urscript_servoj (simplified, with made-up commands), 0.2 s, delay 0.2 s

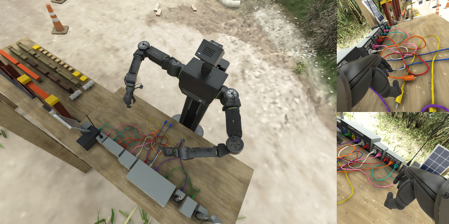R joints 104 104 -113 129 80 -45 26, 392 -349 171, -2 26 -96, 100 9 0, 15, tips 14 20 91, 14 59 92, 5 37 62, -9 34 55, -19 34 49. L joints 82 37 -109 93 110 -32 -12, 483 37 62, -29 -17 -94, -53 85 1, 15, tips 14 -20 91, 14 -59 92, 5 -37 63, -8 -34 55, -18 -34 49. Torso joints 750. Base. Camera 845 171 1182, -48 -23 -85, -56 83 9
right: servoj([1.8153, 1.8238, -1.9654, 2.2530, 1.3971, -0.7907, 0.4608])
right: rq_move(207)
right: set_thumb([0.014, 0.020, 0.091])
right: set_index([0.014, 0.059, 0.092])
right: set_middle([0.005, 0.037, 0.062])
right: set_ring([-0.009, 0.034, 0.055])
right: set_little([-0.019, 0.034, 0.049])
left: servoj([1.4274, 0.6400, -1.8964, 1.6250, 1.9223, -0.5501, -0.2060])
left: rq_move(206)
left: set_thumb([0.014, -0.020, 0.091])
left: set_index([0.014, -0.059, 0.092])
left: set_middle([0.005, -0.037, 0.063])
left: set_ring([-0.008, -0.034, 0.055])
left: set_little([-0.018, -0.034, 0.049])
set_torso([0.750])
set_base([0.000, 0.000, 0.0000])

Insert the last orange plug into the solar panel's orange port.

right: set_little([-0.018, 0.034, 0.048])
left: servoj([1.4047, 0.6270, -1.8670, 1.6056, 1.9510, -0.5808, -0.2731])
left: set_ring([-0.009, -0.034, 0.055])
